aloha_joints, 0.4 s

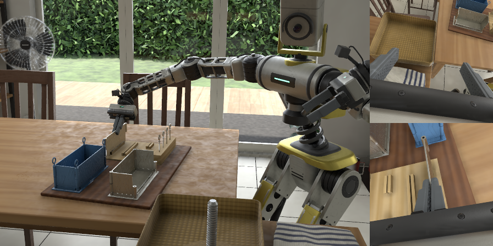R joints 76 70 -103 46 -18 63 -98, 507 -515 93, 54 57 -63, 73 -69 0, 2. L joints -13 68 63 123 -70 91 -12, 339 357 367, 63 -48 -62, -63 -77 -4, 110. Torso joints 358. Base. Camera 1099 1088 635, -47 -83 -29, -87 49 1
[-0.234, 1.193, 1.100, 2.152, -1.227, 1.580, -0.218, 1.00, 1.322, 1.228, -1.797, 0.811, -0.315, 1.104, -1.716, 0.02, 0.358, 0.000, 0.000, 0.000]

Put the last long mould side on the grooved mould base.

[-0.234, 1.192, 1.100, 2.152, -1.227, 1.581, -0.218, 1.00, 1.440, 1.296, -1.794, 0.935, -0.431, 1.096, -1.591, 0.00, 0.359, 0.000, 0.000, 0.000]
